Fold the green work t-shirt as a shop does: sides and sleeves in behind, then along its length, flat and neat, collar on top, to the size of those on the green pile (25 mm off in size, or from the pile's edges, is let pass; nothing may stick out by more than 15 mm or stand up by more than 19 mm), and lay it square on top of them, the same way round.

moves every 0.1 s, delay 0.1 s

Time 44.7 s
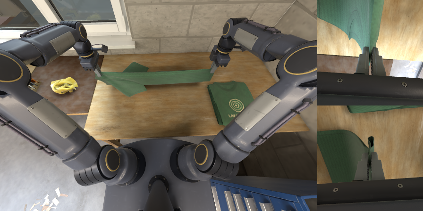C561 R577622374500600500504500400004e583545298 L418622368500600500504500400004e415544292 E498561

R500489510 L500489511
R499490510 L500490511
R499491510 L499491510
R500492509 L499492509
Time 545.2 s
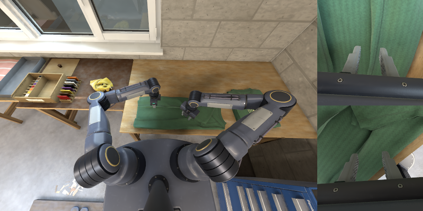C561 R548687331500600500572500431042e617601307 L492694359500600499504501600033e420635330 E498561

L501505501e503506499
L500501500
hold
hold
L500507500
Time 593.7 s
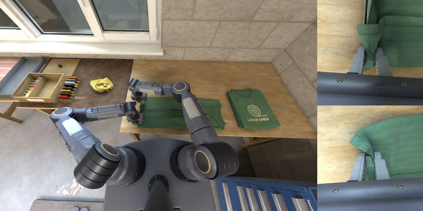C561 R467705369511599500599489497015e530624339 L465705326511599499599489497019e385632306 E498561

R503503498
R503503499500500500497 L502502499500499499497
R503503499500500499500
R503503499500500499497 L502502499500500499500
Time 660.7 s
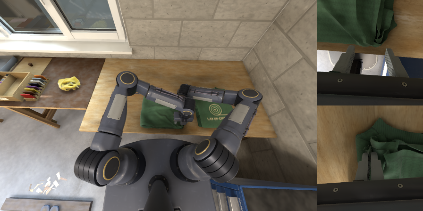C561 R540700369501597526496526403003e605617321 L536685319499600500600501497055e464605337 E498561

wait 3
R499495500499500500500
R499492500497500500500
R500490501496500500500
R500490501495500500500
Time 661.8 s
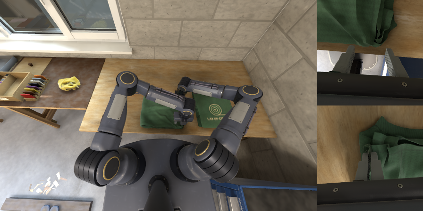C561 R540694371501599512496512401003e603613323 L536685319499600500600501497055e464605337 E498561

R499494506489500500500
R500496506489500500500
R499499506490500501500
R499503506490500501500
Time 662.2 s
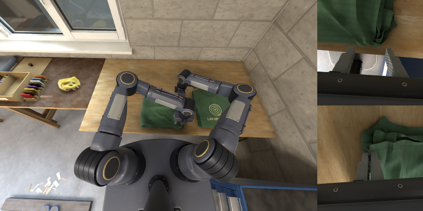C561 R540693374501600498496498400003e598614326 L536685319499600500600501497055e464605337 E498561

R500506506491500500500
R500507505493500500500
R500507502494500500500
R500506501495500500500
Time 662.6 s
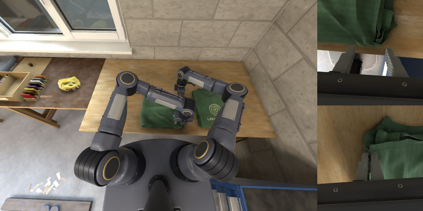C561 R540695377499599483496483402003e592617330 L536685318499600500600501497055e464605337 E498561

R500505501496500500500
R500504501497500500500
R500504500498500500500
R500504499498500500500
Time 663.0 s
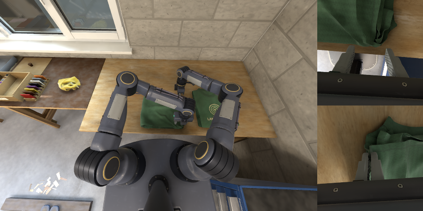C561 R540698377499597477496477403003e589620332 L536685318499600500600501497055e464605337 E498561

hold
hold
R499499499
hold
R499499499500500499515
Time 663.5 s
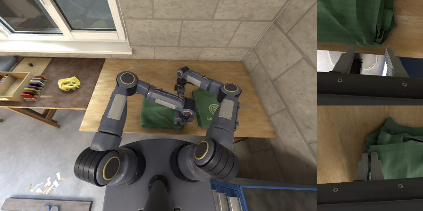C561 R541699377499597476496476403003e588621332 L536685318499600500600501497055e464605337 E498561

hold
hold
hold
hold
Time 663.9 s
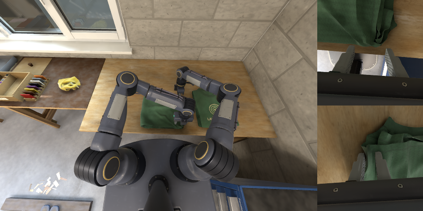C561 R541699377500597475496475403018e587621332 L536685318499600500600501497055e464605337 E498561

R499498499
R499497499
R499496500501500500500
R499494500502500500500
R500492500503499500500
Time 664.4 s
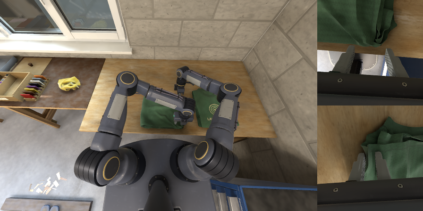C561 R540698377500597476496476403018e587620332 L536685318499600500600501497055e464605337 E498561

R500491500503497501500e505498498
R500488500503495501500e506497497
R500486499504493501500
R499490499
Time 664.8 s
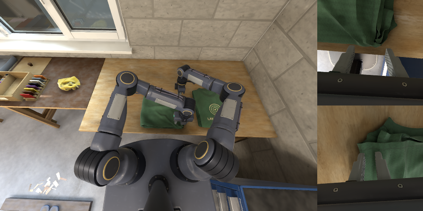C561 R541693378500598480501480402018e590617331 L536684318499600500600501497055e463604337 E498561

R500497499501498500500
hold
hold
R499496499501495501540 L499500499500500500509
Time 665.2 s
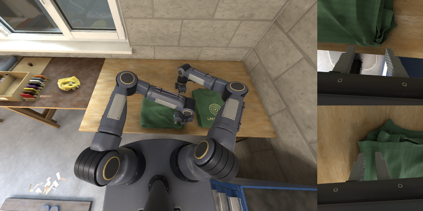C561 R541691378500598483505483402018e591616330 L536684318499600500600501496055e463604337 E498561

R499494499501491501540 L500501499
R500494499502488501540 L500501499500500501500
R500494498502487502540 L500501499
R501494498502487502540 L500501499501500501500
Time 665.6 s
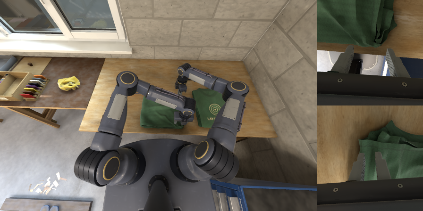C561 R541690378500599484517485403019e592614330 L536685319499600500600501497064e464605336 E498561

R500494498502486502531e503500498 L500502499501500501500
R500495498502485502500e504501498 L501502499500500501500
R501497498502484502500e504500497 L501502499500500501500
R501497498503484502500 L500502499500500502500
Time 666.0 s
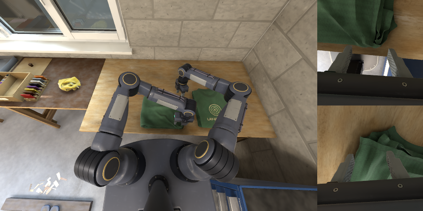C561 R541689377500599487535488407058e594615329 L537687319497600500600503497064e466606336 E498561

R500496498503484502500 L501501500500500502500
R501499496502483502500 L500504499500500502500
R501498497502483502500 L500502500
R501499496503484502500e507505495 L501502499500500501500
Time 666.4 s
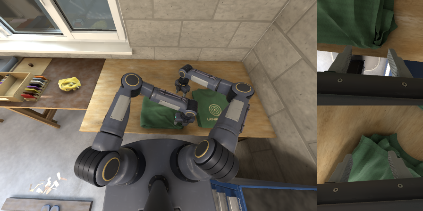C561 R542689377500600491558492419064e596614327 L537689319494600500600506497064e468607336 E498561

R502500496503484503500e509504494 L501502499500500502500
R502501495502483503500e508503494 L501502499500500502500
R502500495502483502500 L501502500501500502500
R500501496503484502500 L501502499
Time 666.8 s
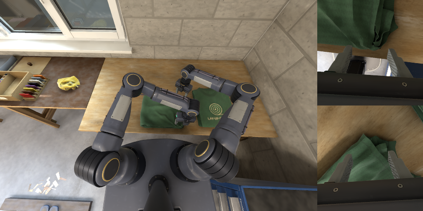C561 R543686375498600494579498438064e600612325 L538687319492600500600508497064e470606335 E498561

R500502496503484502500 L500503499500500501500
R501502497502484502500 L500502500500500501500
R501502498502485502500e504505496 L500502499500500502500
R500502497502485502500 L501502499e506502498
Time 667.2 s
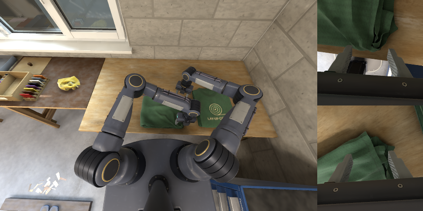C561 R544688374495600497591503459064e602613323 L539689319489599501599511497064e472606335 E498561

R500503497502485502500 L501502499500500501500
R500504497502486502500 L500502499500500501500
R500501499503487502500 L501499500501500501500
R500503498502488501500 L500502499
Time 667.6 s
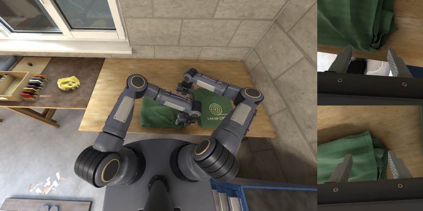C561 R544689373493600499598507479064e604615321 L539690319487599500599513497064e474607334 E498561

R500503498501490501500 L499501499500500501500
R499502499501494501500 L499500499
hold
hold
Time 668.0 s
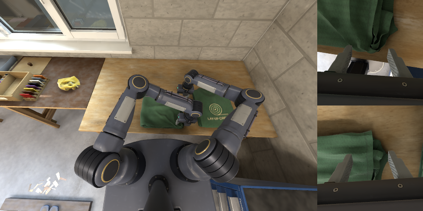C561 R544691373491600500599509496064e605616320 L539691319486599501599514497064e475607334 E498561

R499499499500500500500
hold
R499499500500500500469
R498501502
R497503504500500499500
R497504506
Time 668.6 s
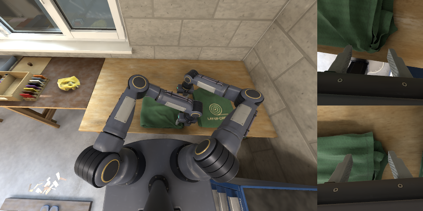C561 R544691374491600500600509496064e605616321 L539691319486599501599514497064e475607334 E498561

R498505506500500499500
R498507505
R497507505501500499500
hold
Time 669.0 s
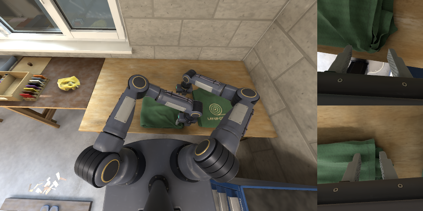C561 R543694377492600500600508496033e602618323 L540691319486599501599514497064e475607334 E498561

R499500500500500499500
hold
hold
R499503501
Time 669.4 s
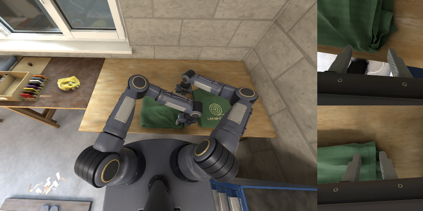C561 R543695377493600500600507496033e601618324 L540691319486599501599514497064e475607334 E498561

R498507503500500499500
R498509502
R498508501500500499500
R499508500
